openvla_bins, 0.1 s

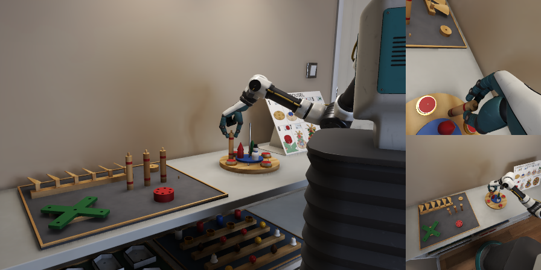R 116 -3 1307, 3 98 20, -96 -2 27, 17, tips 16 32 124, 24 63 126, 6 65 126, -10 40 59, -22 39 53. Base. Camera 1205, 0 -98 -20

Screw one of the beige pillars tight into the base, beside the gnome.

127 128 128 129 91 122 0 128 128 128 128 131 128 128 128 128 128 128 128 128 128 128 128 128 128
